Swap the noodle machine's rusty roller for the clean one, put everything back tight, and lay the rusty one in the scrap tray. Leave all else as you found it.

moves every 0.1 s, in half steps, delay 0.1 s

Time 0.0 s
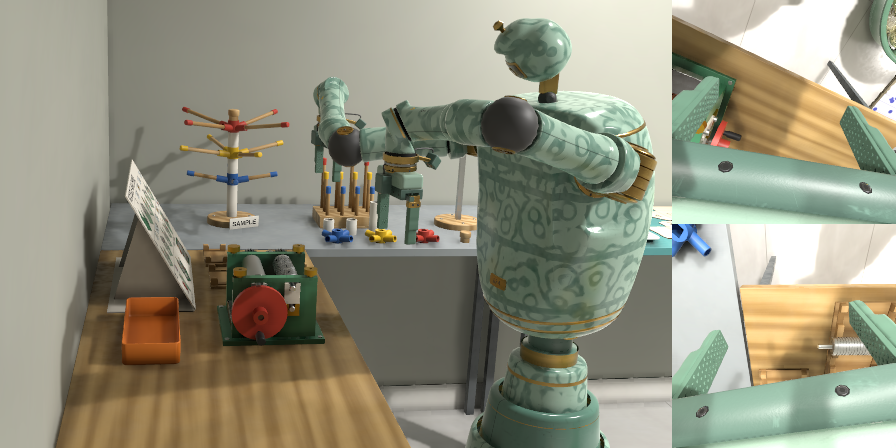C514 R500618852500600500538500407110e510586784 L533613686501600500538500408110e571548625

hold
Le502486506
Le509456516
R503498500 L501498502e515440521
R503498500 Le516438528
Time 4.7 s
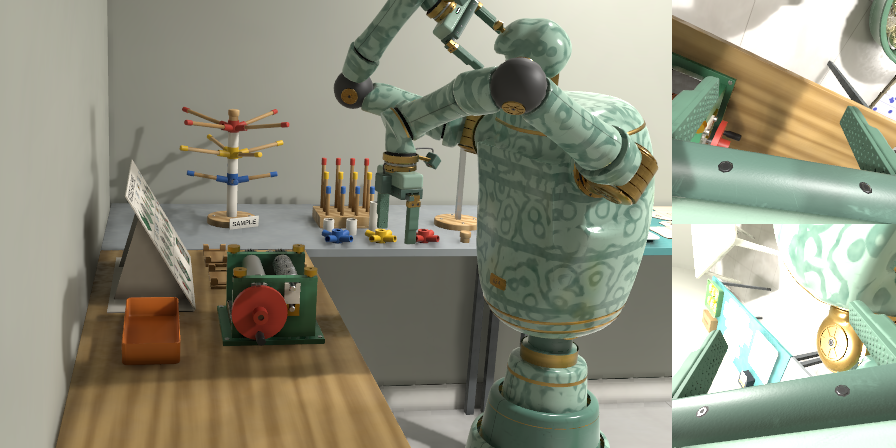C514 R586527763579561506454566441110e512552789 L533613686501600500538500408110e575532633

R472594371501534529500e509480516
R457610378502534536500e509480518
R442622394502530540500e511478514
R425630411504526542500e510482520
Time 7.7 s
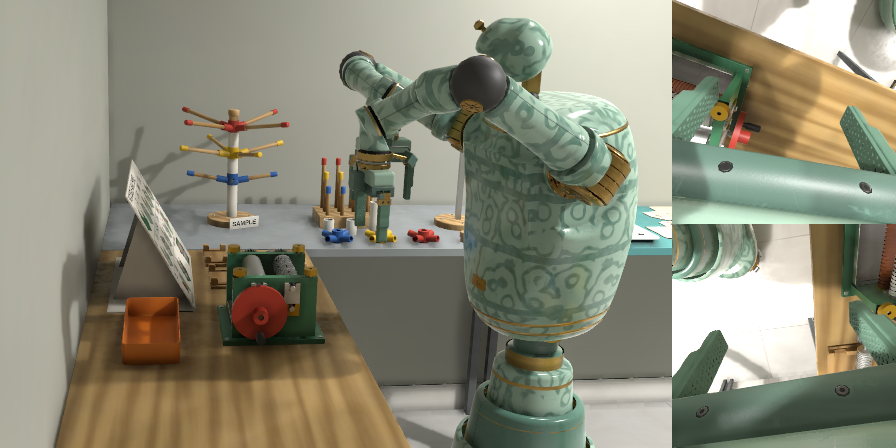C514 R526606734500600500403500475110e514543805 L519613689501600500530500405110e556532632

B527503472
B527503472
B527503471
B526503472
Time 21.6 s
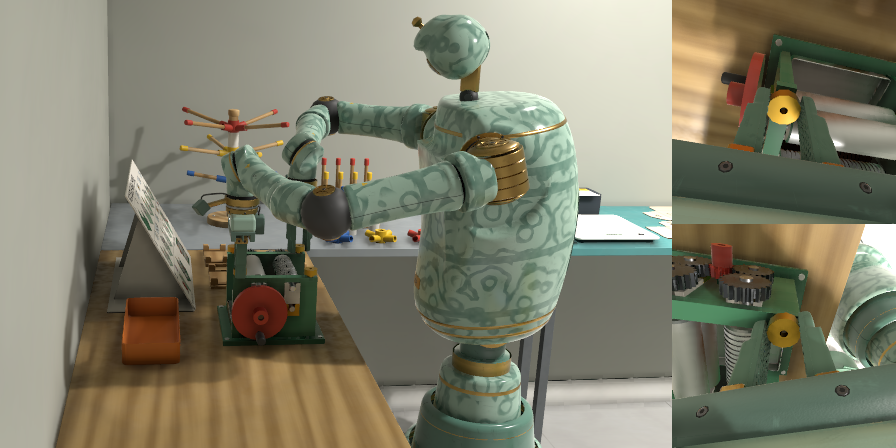C514 R485639743500600500579500561027e497572813 L457639694499600500476500597026e498590635

R500498500501386502500 L501498502502402499500
R500498500501386502500 L501498502502400499500
R500498500501386502500 L501498502502402499500
R500498500501386502500 L501498502502402499500
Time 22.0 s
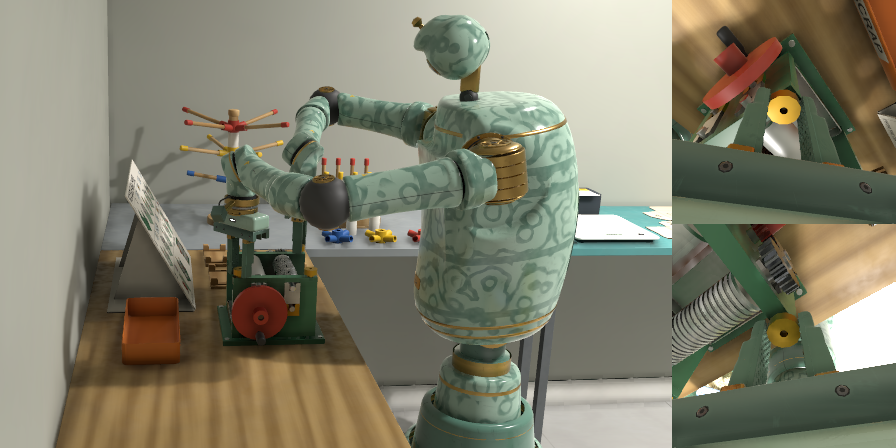C514 R485639743500600500508500600027e497566812 L457639694500600500418500557026e498586635

R500498500501386502500 L501498502502402499500
R500498500501386502500e498474491 L501498502500402500500
R500498500501388502500 L501498502500404500500
R500498500501388502500 L500498503503404500500
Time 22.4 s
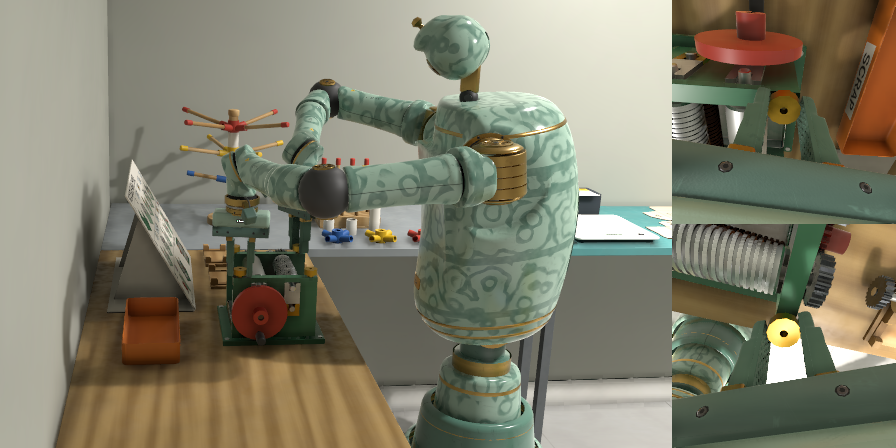C514 R485639743500600500431500573026e497561811 L457639694500600500401500489026e497581634

R500498500501386502500 L500498503503404500500
R500498500501386502500e500472490 L500498503502402499500
R500498500501386502500 L500498503502402499500
R500498500501388502500 L500498503501404502500
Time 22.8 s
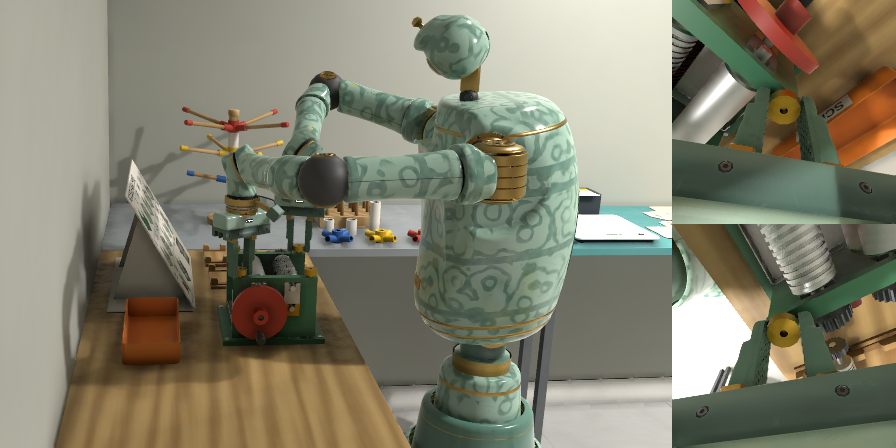C514 R485639743500600500400500499026e497557809 L457639694500600500432500427026e497576634

R500498500501386502500 L498498501501404502500
R500498500501386502500 L498498501502404499500
R500498500500388500500 L498498501502404499500
R500498500500388500500 L498498501501402502500
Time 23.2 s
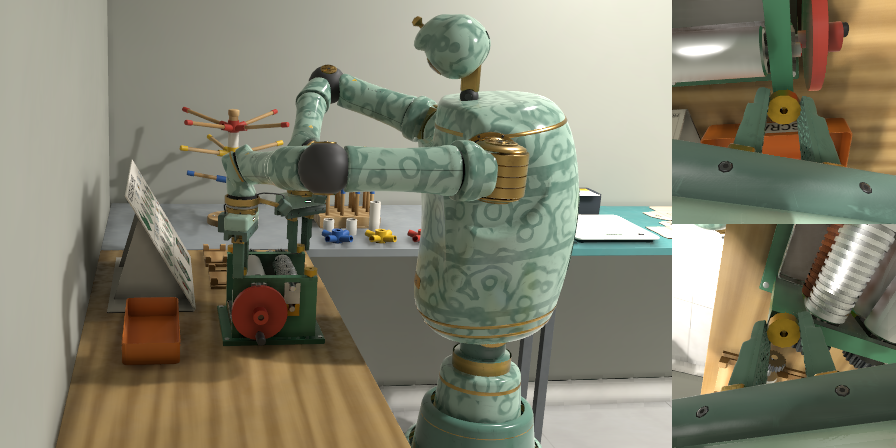C514 R485639743500600500434500425026e497553807 L457639694500600500496500400026e496571635

R500498500500386500500 L498498501501402502500
R500498500500386500500 L498498501501404502500
R501498502501386502500 L498498501501404502500
R501498502501388502500e503478490 L498498501501404502500
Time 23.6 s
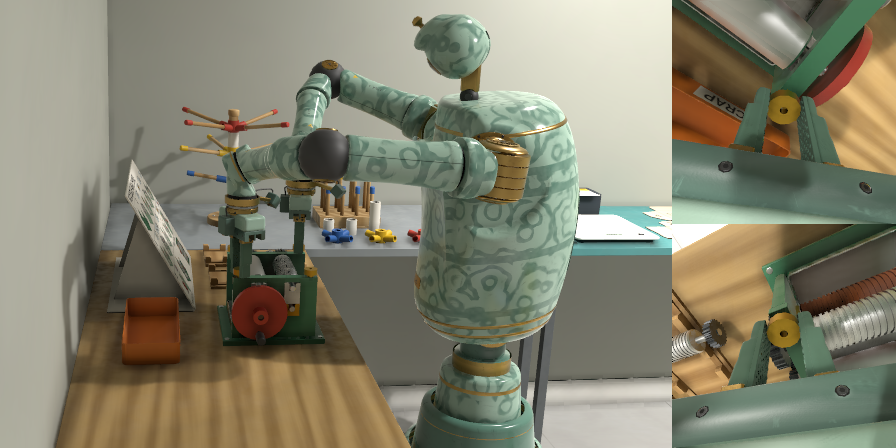C514 R485639743500600500511500401026e497550806 L457639694500600500562500422026e496566637

R501498502501394502500 L498498501501410502500
R501498502503432500500 L498498501501442502500
hold
hold
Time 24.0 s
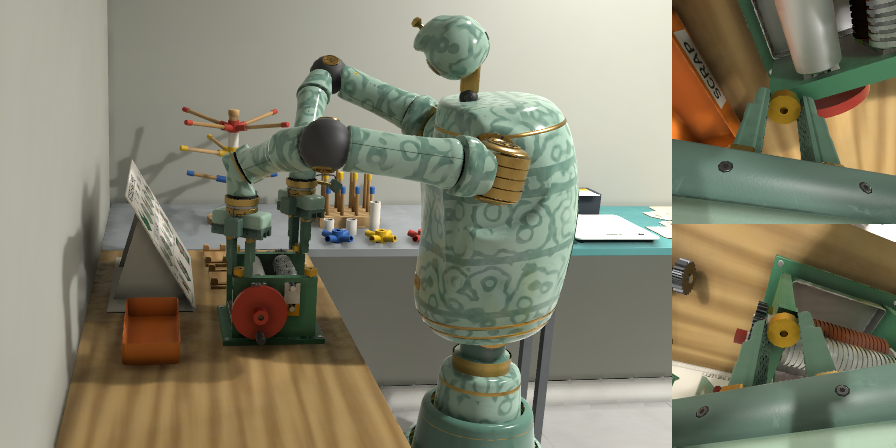C514 R485639743500600500566500425026e497546804 L457639694500600500593500464026e496561638

R501498502500500500500
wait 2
R501498502500514500510 L498498501501514502510
R501498502500534500500 L498498501501534502500
R500498500500566500500 L500498500500568500500
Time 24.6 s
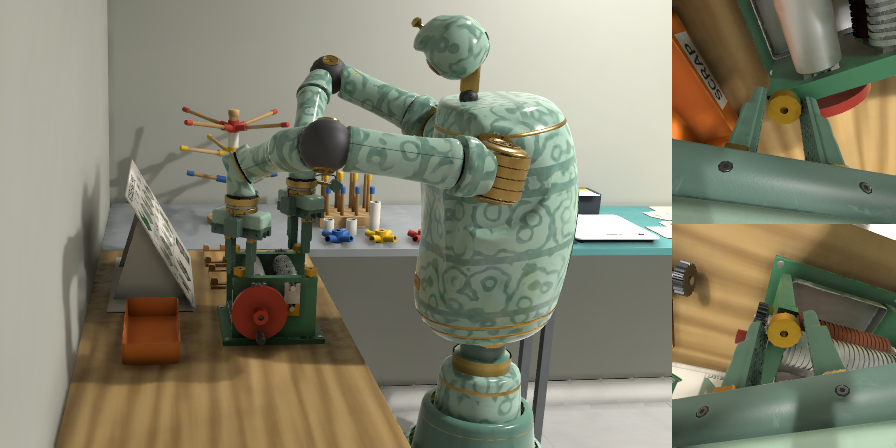C514 R485639743500600500561500421036e497546804 L457639694500600500591500458036e497562638

R502500499500596500500 L502500499498596501500
R502500499500610500500 L502500499498610501500
R500500500500614500500 L500500500498614501500
R500498500498614501500 L500500500500614500500
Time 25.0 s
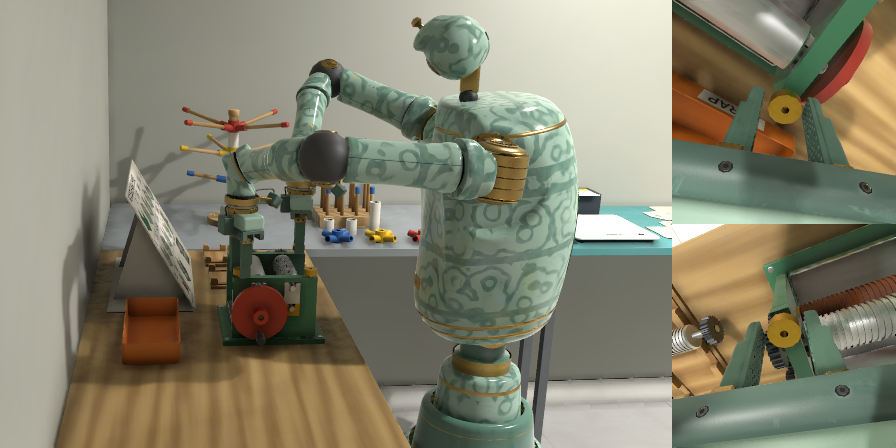C514 R485639743500600500496500400036e497549805 L457639694500600500542500409036e496567636

R500498500498612501500 L502500499500612500500
R503500500499612498500e499512508 L502498499498612501500
R502500499497614500500 L502498499498614501500
R501500502500614500500 L501500502498614501500
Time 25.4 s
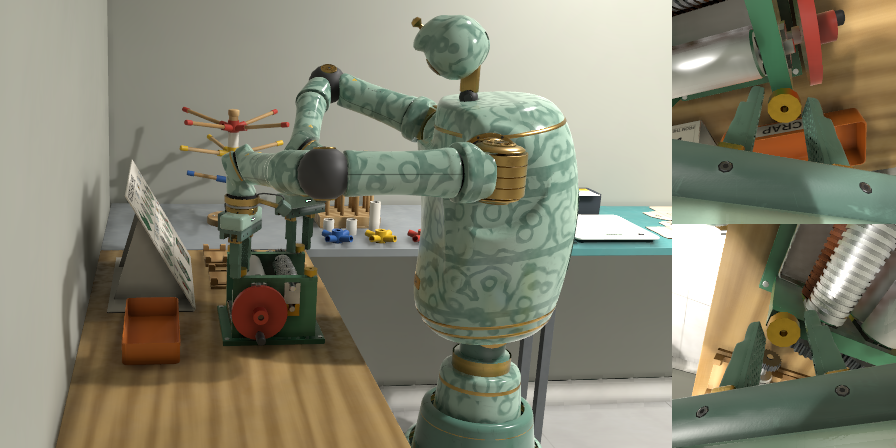C514 R485639743500600500423500436036e497552807 L457639694500600500461500408036e496573635

R501500502500614500500 L501502502500612500500
R502500499500614500500 L500500500500612500500
R502498499498612501500 L502498499498612501500
R500498500498612501500 L502500499498614501500
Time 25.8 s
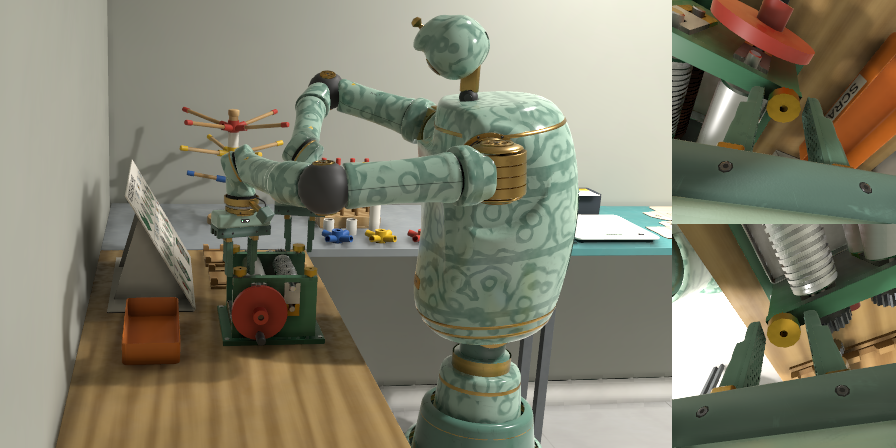C514 R485639743500600500401500514036e497556809 L457639694500600501406500467036e497579634

R501500502500614500500 L503500500498614501500
R502500499500614500500e499516506 L501500502498612501500
R502500499500612500500 L500500500498612501500
R502500499500612500500 L502500499500612500500
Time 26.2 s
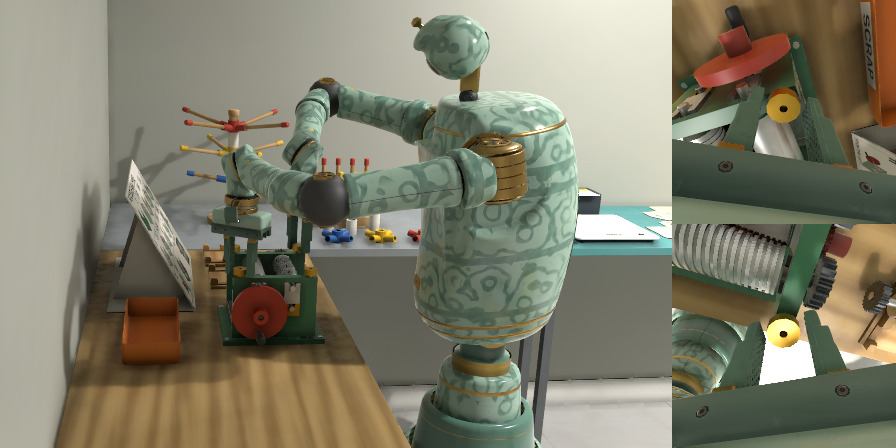C514 R485639743500600500444500583036e497561811 L457639695500600500412500548036e497584634

R500500500498612501500 L502498499500614500500
R500498500498612501500 L502498499498614501500
R503500500499614498500 L500500500498614501500
R503500500499614498500e502520506 L501500502500612500500
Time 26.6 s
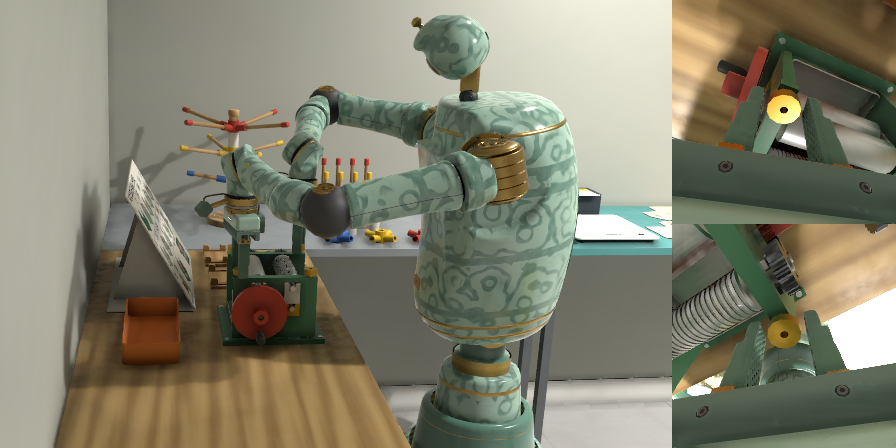C514 R485639743500600500523500597036e497566812 L457639694500600500477500597036e498590635

R500500500500604500478 L501500502500602500478
R500498500500552500500 L502498499501552502500
R503500500500494500500 L503500500501494502500
R502500499500438500500 L503500500500438500500
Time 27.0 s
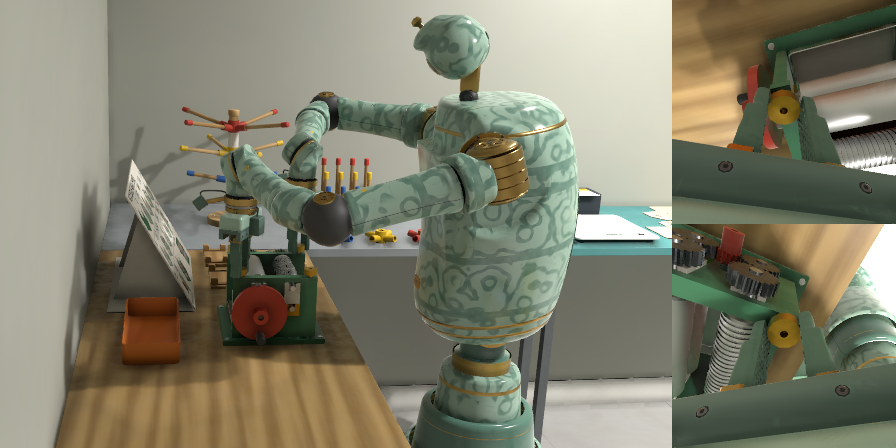C514 R485639743500600500570500572027e497569813 L457639694500600500529500596027e499593636

R502500499501402502500 L503500500502404499500
R502500499501388502500 L503500500502388499500
R500500500500386500500 L503500500502386499500
R500500500500386500500e498472491 L503500500502386499500
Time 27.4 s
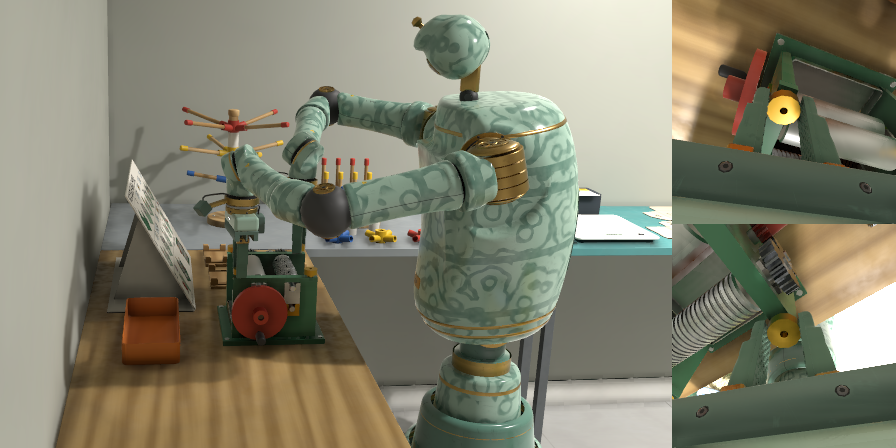C514 R485639743500600500508500600027e497566812 L457639694499600500462500593027e498590635

R500500500501386502500 L501498502502386499500
R500500500501386502500 L501498502502386499500
R500498500501388502500 L501498502503386500500
R500498500501388502500 L501498502503386500500
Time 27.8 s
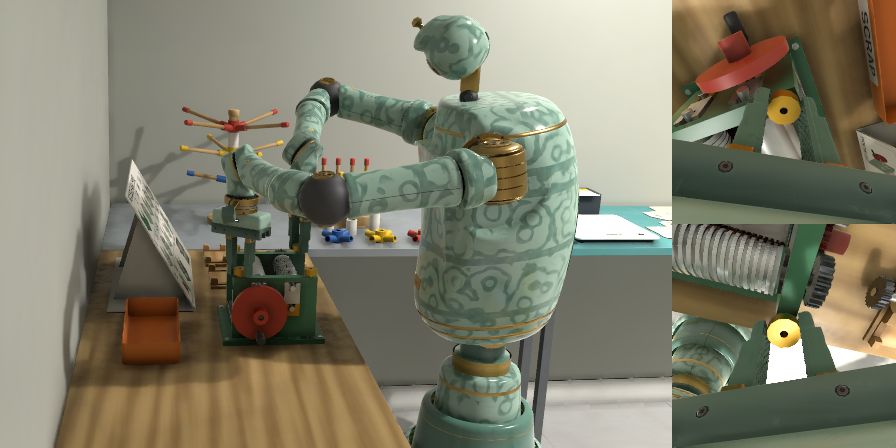C514 R485639743500600500432500573027e497561811 L457639694500600500406500534027e497584634

R500498500501386502500 L501498502503386500500
R500498500501386502500 L501498502502386499500
R500498500501386502500 L501498502502388499500
R500498500501386502500e499472486 L500498503502386499500
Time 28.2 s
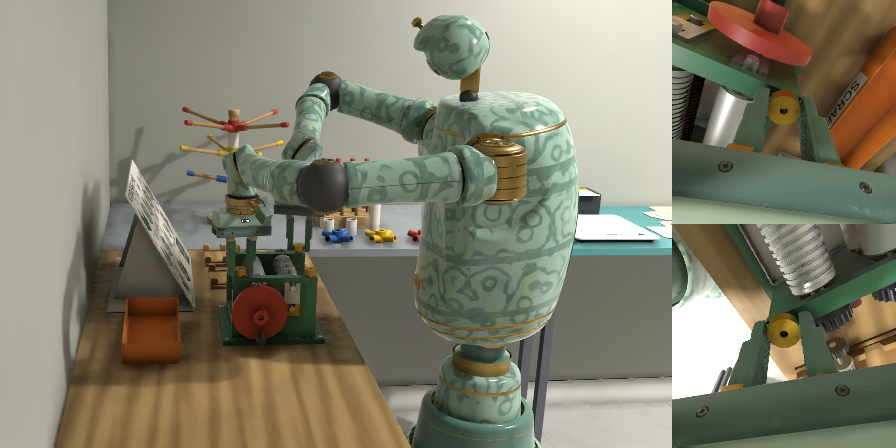C514 R485639743501600500400501498027e497557809 L457639694500600500412500453027e497579634

R500498500501388502500 L500498503502386499500
R500498500501386502500 L500498503503386500500
R500498500500386503500 L500498503503386500500
R500498500500386503500 L500498503503388500500
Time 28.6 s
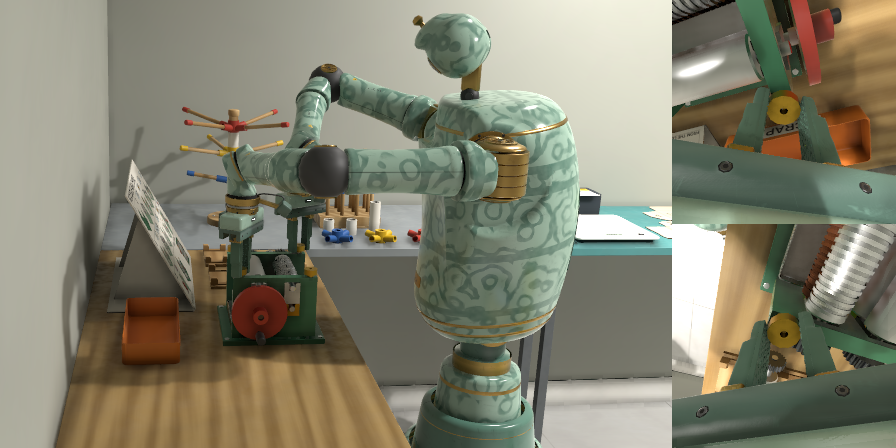C514 R485639743500600500434500425027e497552807 L457639694500600500476500403027e497572635

R500498500501388502500 L498498501503388500500
R500498500500386500500 L498498501503386500500
R500498500500386500500 L498498501503386500500
R500498500501388502500 L498498501503386500500
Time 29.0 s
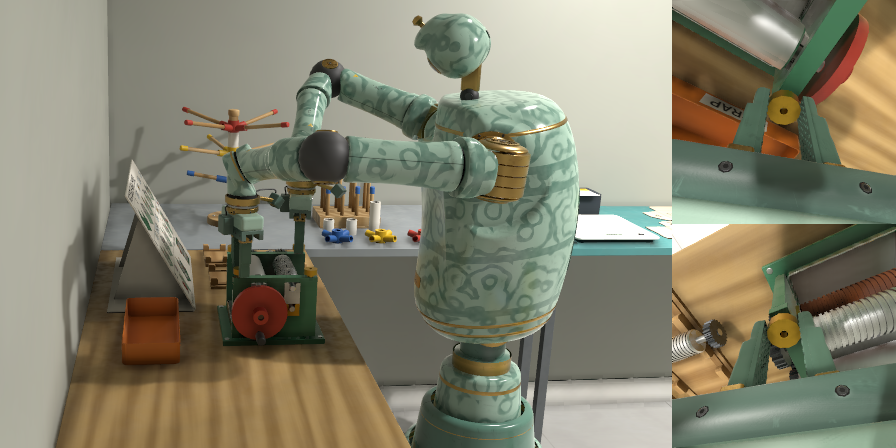C514 R485639743500600500522500402027e497548805 L457639694500600500564500423027e496565637

R500498500501396502500 L500498500503394500500
R500498500501434502500 L500498500501434502500
R500498500501474502500
L500498500501496502500
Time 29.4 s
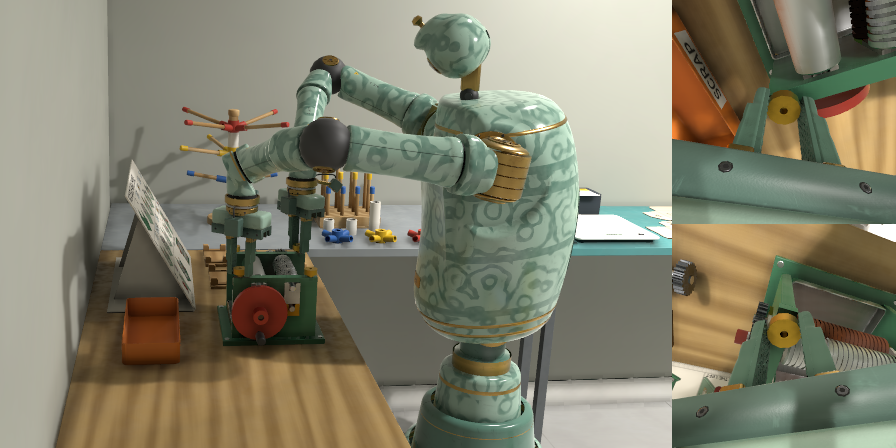C514 R485639743500600500566500425027e497547804 L457639694500600500593500463027e497561638

hold
R500498500501502502510 L500498500500502500510
R499498498501512502509 L500498500500512500509
R500500500500528500500 L500498500500528503500
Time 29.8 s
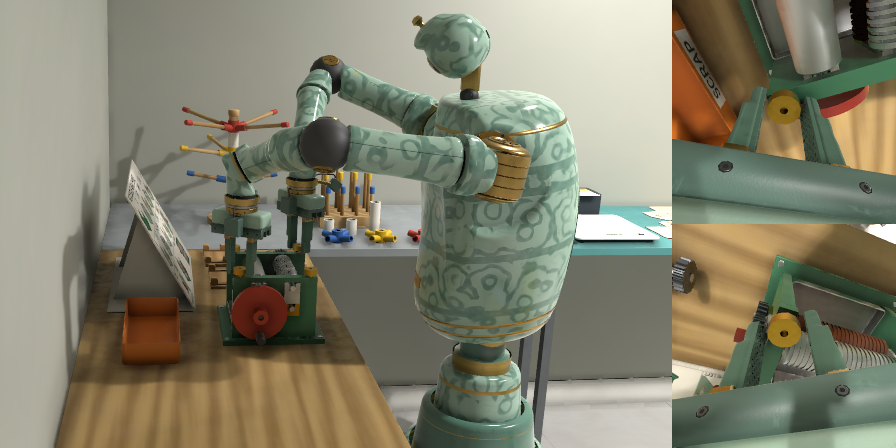C514 R485639743500600500565500424037e497547804 L457639694501600500593500462037e497561638

R500500500500562500500 L502500499500562503500
R501500502500594500500e500506503 L500500500500594500500
R502500499500608500500 L500500500500608500500
R502498499498612501500 L502500499498612501500
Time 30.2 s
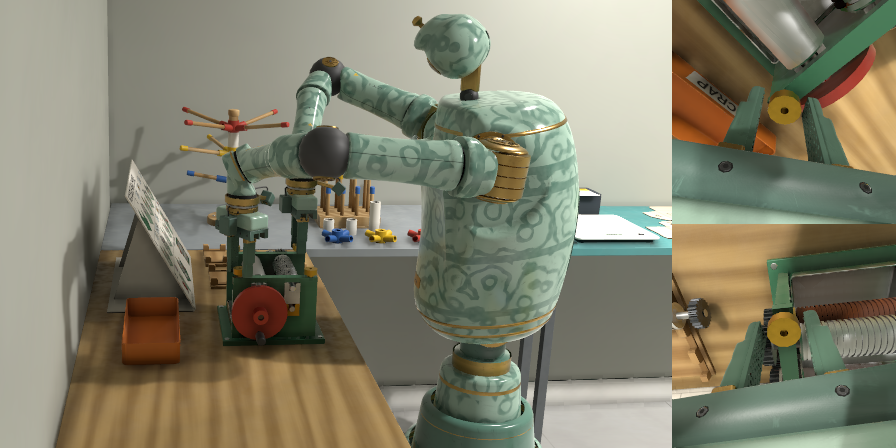C514 R485639743500600500519500402036e497548805 L457639694500600500562500421036e497565637

R500498500498614501500 L502498499498614501500
R501500502499614498500 L501500502498614501500
R503500500499614498500 L500500500498612501500
R503500500500614500500 L502500499498612501500
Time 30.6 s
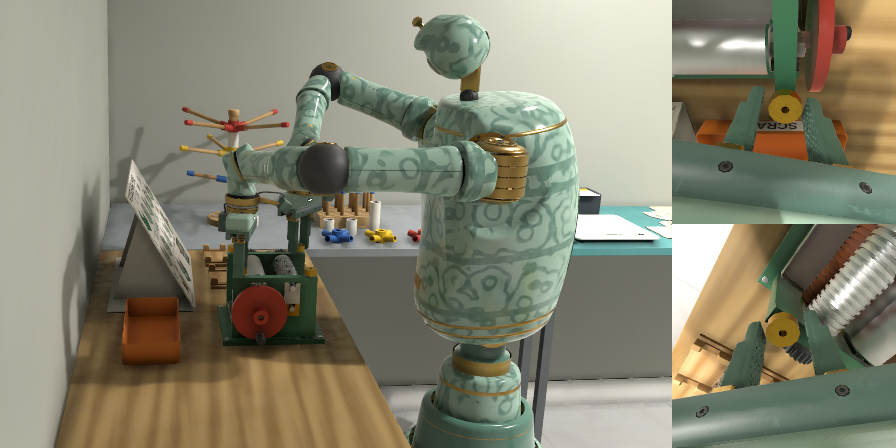C514 R485639743500600500440500420036e497551806 L457639695499600500483500401036e496571635

R500500500498614501500 L502498499500614500500
R500500500498614501500 L502500499498614501500
R501500502500612500500e499516506 L500500500498612501500
R502498499500614500500 L501500502498614501500
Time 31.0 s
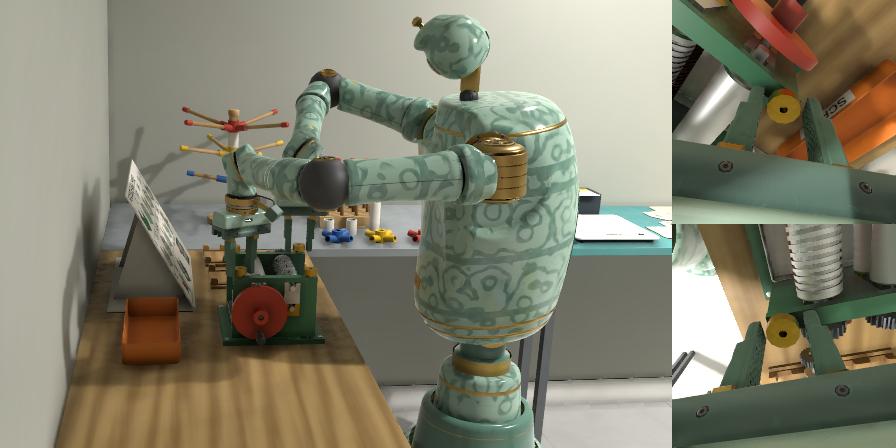C514 R485639743500600500400500491036e497555809 L457639694499600500416500446036e497577634

R502498499500614500500 L500500500498614501500
R502498499498614501500 L500498500498614501500
R501500502498612501500 L503500500498612501500
R501500502500612500500e502516509 L503500500498612501500
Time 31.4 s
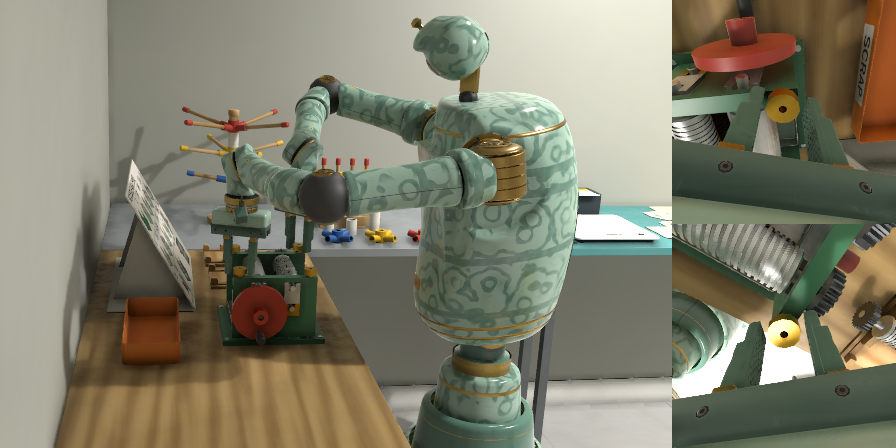C514 R485639743499600500426500567036e497559810 L457639694500600500403499526036e497583634

R502500499499614498500 L502500499498614501500
R502500499498614501500 L502500499498614501500
R501502502500612500500 L502502499498612501500
R500500500500612500500 L500498500498612501500
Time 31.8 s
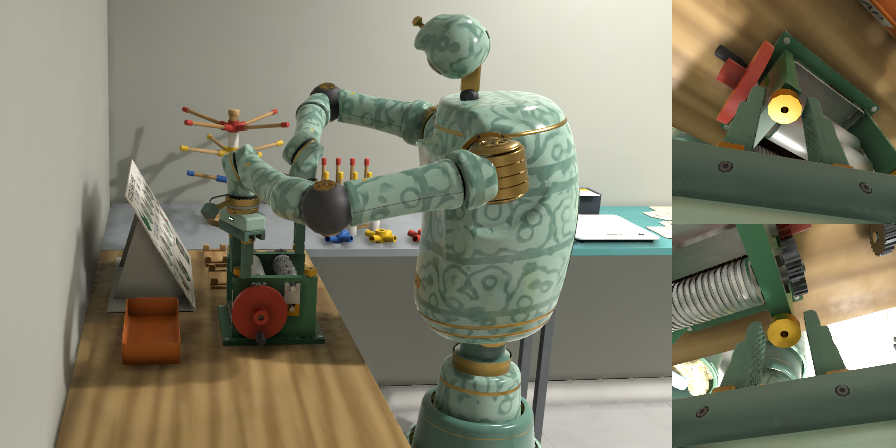C514 R485639743499600500500500600036e497564812 L457639694499600500455499589036e498588635

R502498499500614500500e500518503 L500498500500614500500
R502498499500614500500 L501500502500614500500
R502500499498612501500 L501500502498612501500
R501500502498604501478 L501498502498602501478
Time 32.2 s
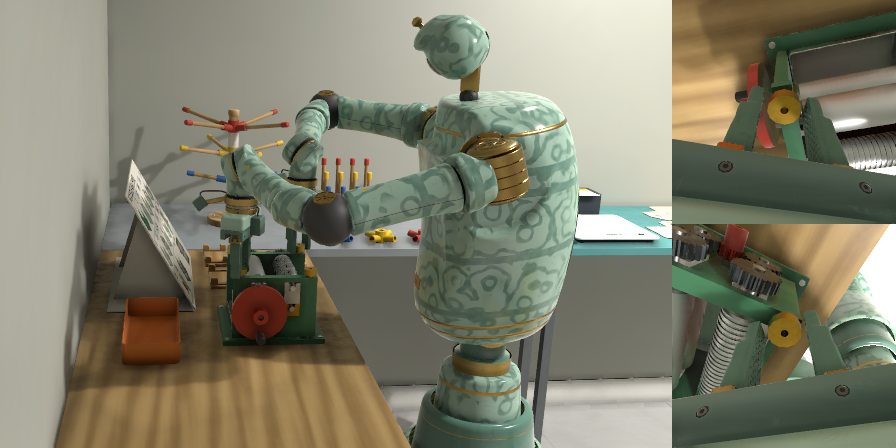C514 R485639743500600500574500567036e497568813 L457639694500600501535500594036e499593636

R501498502499558498500 L502498499500552500500
R500498500500502500500 L502500499500492500500
R500498500500448500500 L502500499500438500500
R500498500500412500500 L502500499502404499500
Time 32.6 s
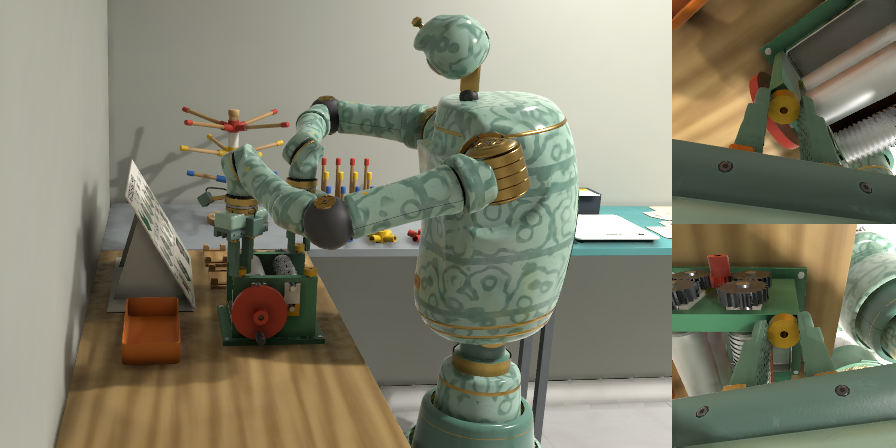C514 R485639743499600500590500544025e497572813 L457639694499600500556500583025e500595637

R500498500501396502500e497470492 L502500499502388499500
R500498500501392502500 L503500500502386499500
R500498500501392502500 L503498500502386499500
R500498500501392502500 L501498502502386499500
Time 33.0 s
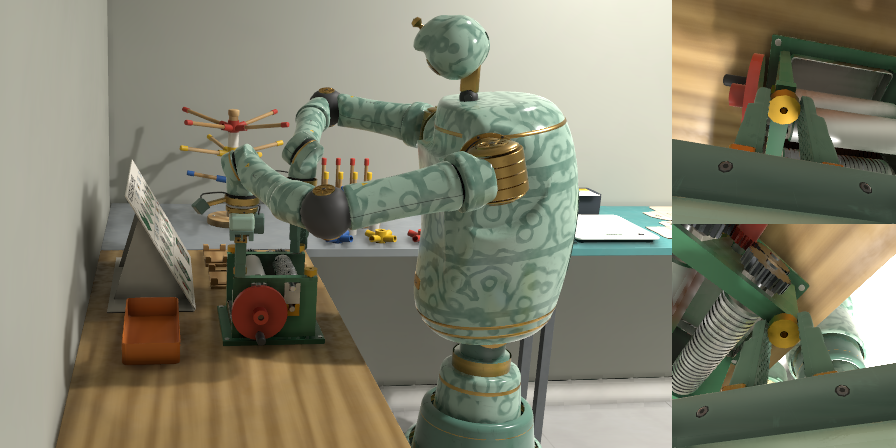C514 R485639743500600500535500594025e497567813 L457639694500600500479500598025e498590635

R500498500501394502500 L501498502503386500500
R500498500501394502500 L501498502503388500500e499484496
R500498500501392502500 L501498502503388500500
R500498500501392502500 L501498502503388500500
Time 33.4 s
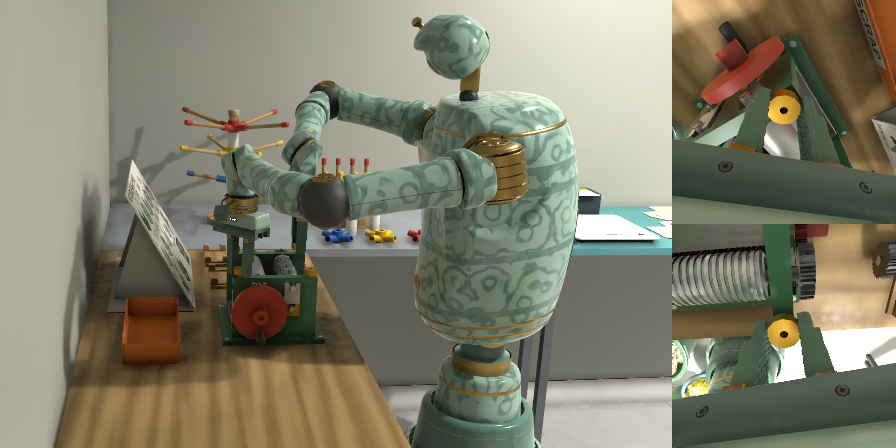C514 R485639743500600500459501591025e497563811 L457639694500600500414500550025e498585635

R500498500501394502500 L501498502503386500500
R500498500501394502500e500474493 L501498502501386502500
R500498500500394503500 L501498502500386500500
R500498500500394503500 L501498502502388499500
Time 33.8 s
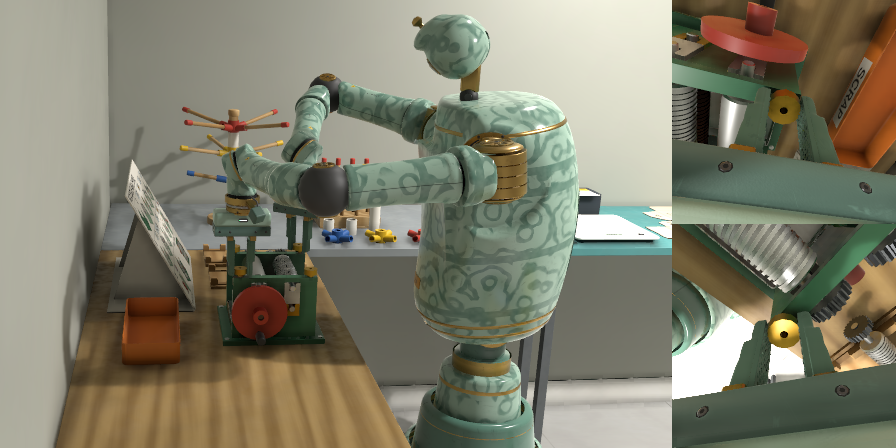C514 R485639743501600500406501535025e497558810 L457639694500600500405500469025e497580634

R500498500500392503500 L501498502503388500500
R500498500500392503500 L501498502503386500500
R500498500500394503500 L501498502503386500500
R500498500500394503500e502476489 L501498502502386499500e500484500
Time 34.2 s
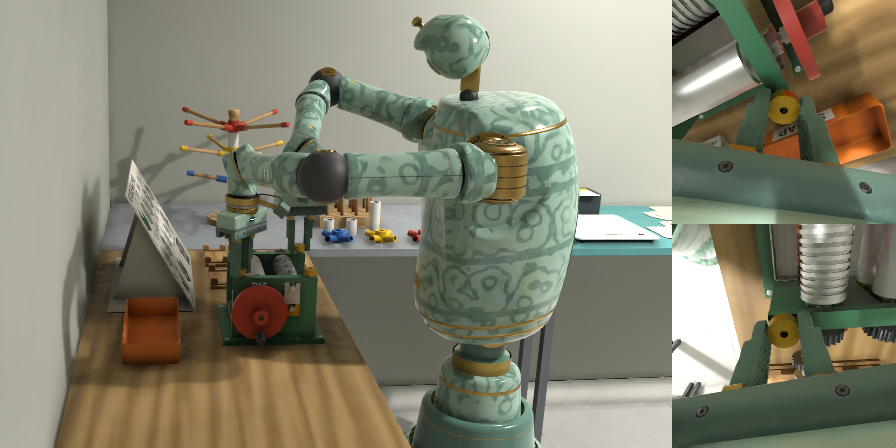C514 R485639743501600500409501458025e497554808 L457639694500600500459500409025e497574634

R500498500500394503500 L501498502503388500500e498470507
R500498500500392503500 L500498500503388500500
R500498500500392503500 L500498500503386500500
R500498500500398503500 L500498500503392500500
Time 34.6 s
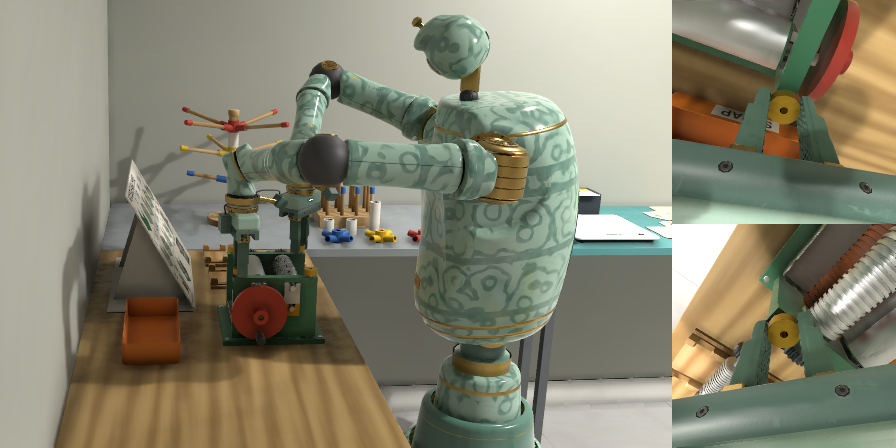C514 R485639743500600500465500406025e497550806 L457639694500600500539500408025e496568636

R500496500500422503500 L500496500503418500500
R500494500501448502500 L500494500501446502500
R500492500500470500500 L500492500500468500500
R500492500500482500500 L501492502500482500500
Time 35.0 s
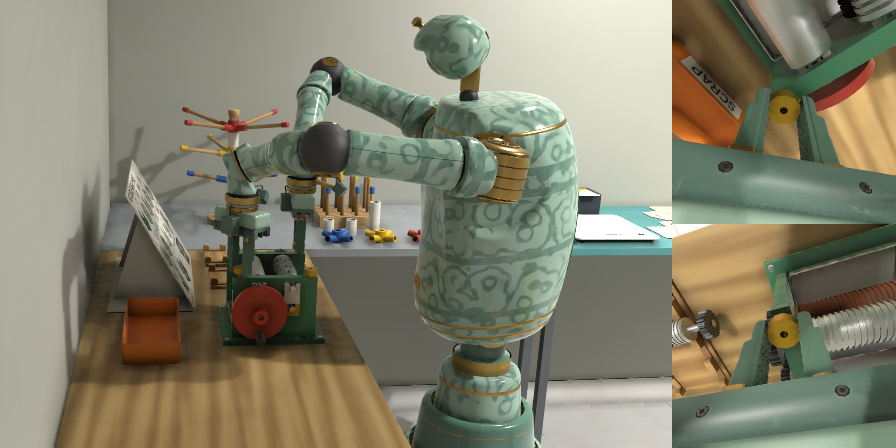C514 R485638743499600500516500401025e497548805 L457638694500600500581500442025e497563637

hold
hold
R500498500500500500500
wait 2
R502486499 L502484499
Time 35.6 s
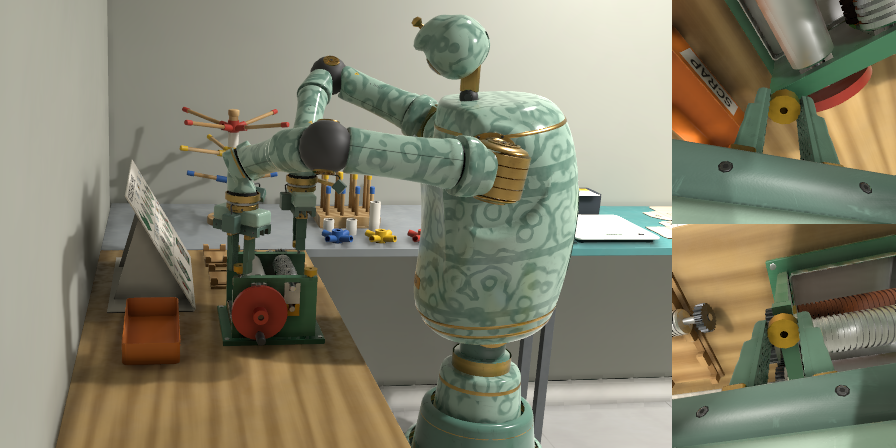C514 R485637743500600500522500402025e498547805 L457638694500600500584500446025e497562637

R502472496500502500500 L500472497500502500500
R508464487500516500500 L503468490500514500500
R514466475500534500500 L506474481500528500500
R520472453500556500500 L508486464500552500500
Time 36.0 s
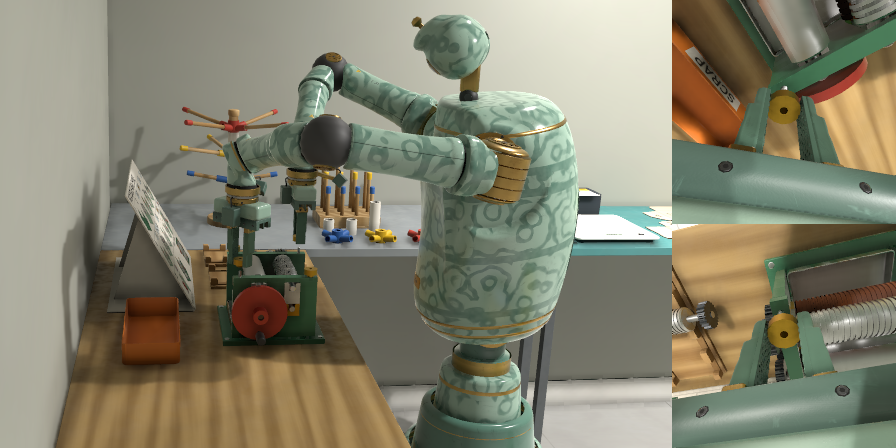C514 R485633742500600500517500401025e499545805 L457633694500600500582500443025e497560636

R527480438500574500500 L509500451500572500500
R531488430500584500500 L511512444499582498500
R534496428497586500500 L513518443497586500500
R534502428497588500500e479508434 L513522443498588501500
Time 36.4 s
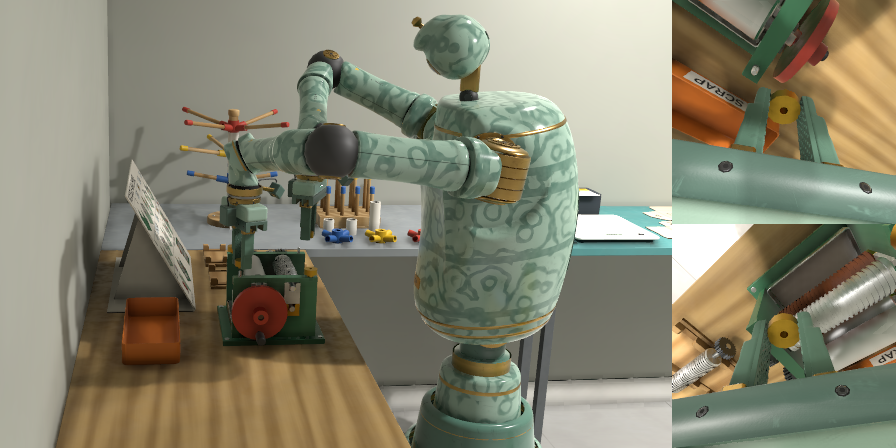C514 R490628730499600501467501405025e495543796 L459633684500600500546501411025e500563626

R532506429497590500500 L513526443500590500500
R531510427499590498500 L512528442500590500500
R531512427500588500500 L512530442498588501500
R532516429498588501500 L513532443498590501500
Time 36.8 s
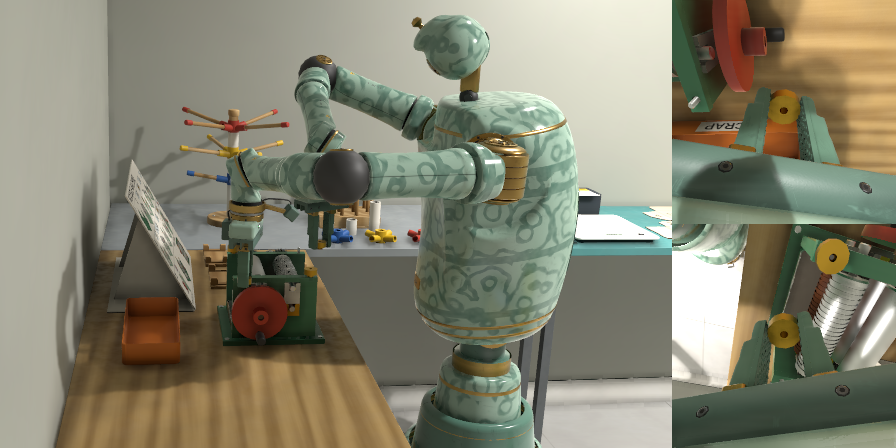C514 R497630715500600501417500445025e491546781 L461638672500600501482501402025e504571614

R532522429498588501500 L513532443498590501500
R532528429497590500500 L512534442497590500500
R531536430497588500500 L512538442497588500500
R529548434498582501500 L510540443498588501500
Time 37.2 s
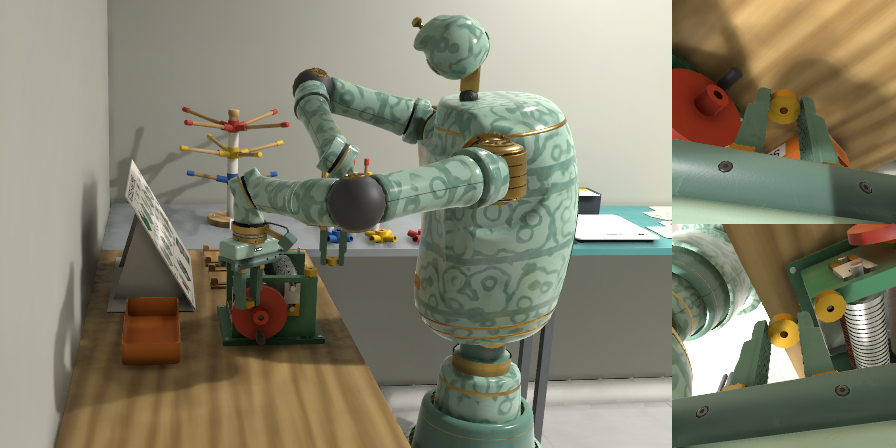C514 R504634700500600501400500506025e489553765 L464645660500600500426500433025e510580605

R526560444498572501500 L511542444500588500500
R517574463498550501500 L513546443500590500500
R509586481498526501500 L513550443498590501500
R502596493 L513556443498590501500
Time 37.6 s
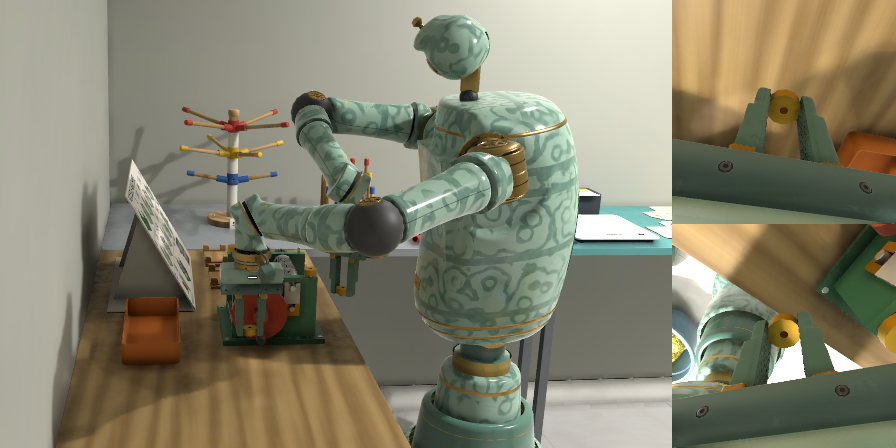C514 R509647688500600500416500554025e489565752 L466655648500600501400500492025e518588598

R500600500 L512562446498584501500
R500588503500500500500 L508562457498566501500
R500568503 L506556471500546500500
R498542501 L503540488500524500500
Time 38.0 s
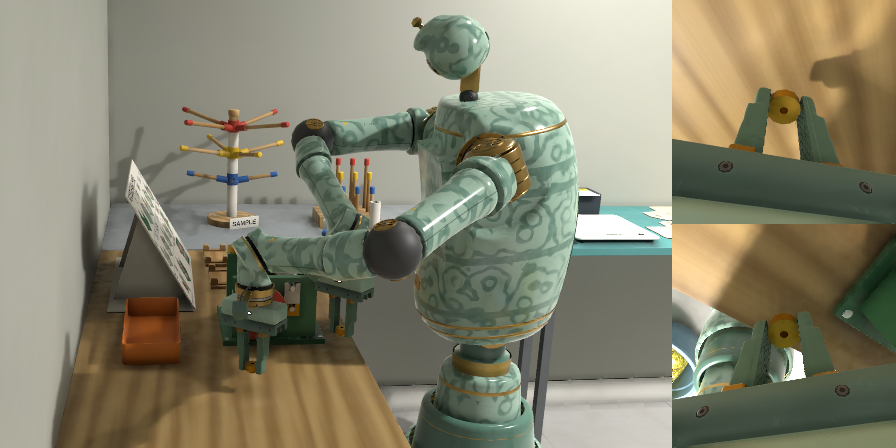C514 R509667687500600500418500558025e490579748 L468668637500600500412500548025e524595594

R501526502 L502524496
R501514502 L501514502
R500510500500500500518 L501510502500500500518
hold
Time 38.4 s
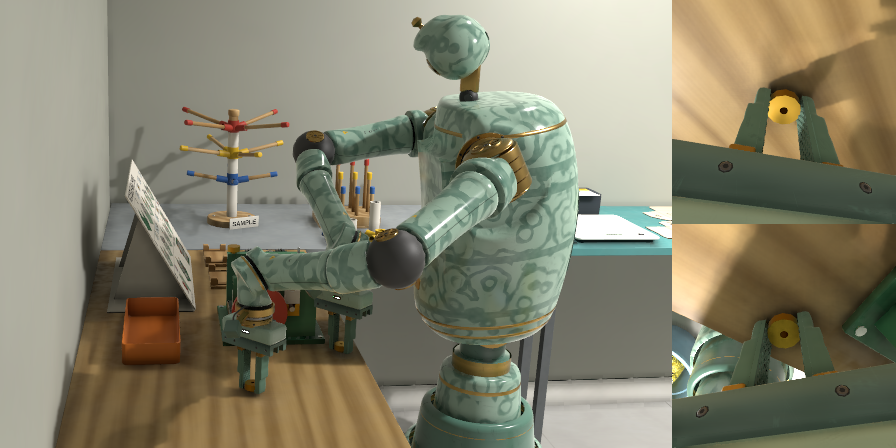C514 R509674687500600500418500558025e491583747 L469674635500600500418500557025e525598595

hold
R501498502
hold
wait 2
R500472500
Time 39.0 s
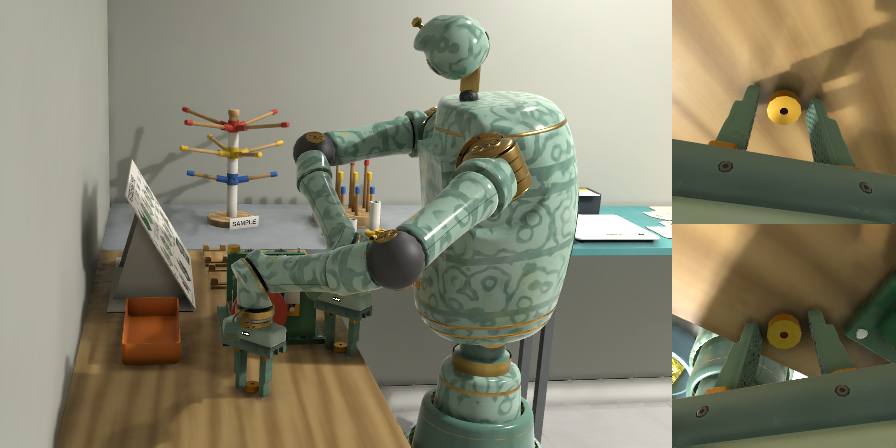C514 R509675687500600500418500558043e491584747 L469675635500600500418500558043e525598595

R501444502 L500494500
R503416500 L500480500
R503400500 L501464502500502500500
R502390499 L505452506500508500500
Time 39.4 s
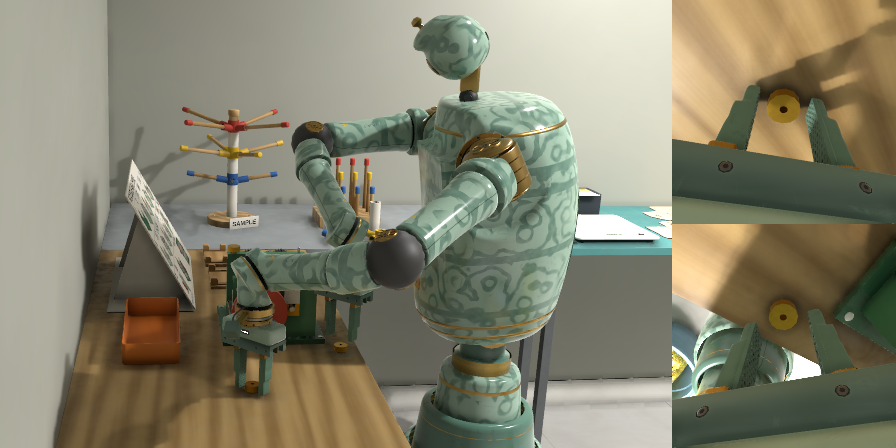C514 R509665687500600500418500558043e490577748 L469673635500600500418500558043e525598595

R503390500 L506448515500520500500
R500406503500502500500 L512448533500538500500
R493426508500510500500 L518448549500556500500
R477446522500532500500 L522450556500566500500e483478507
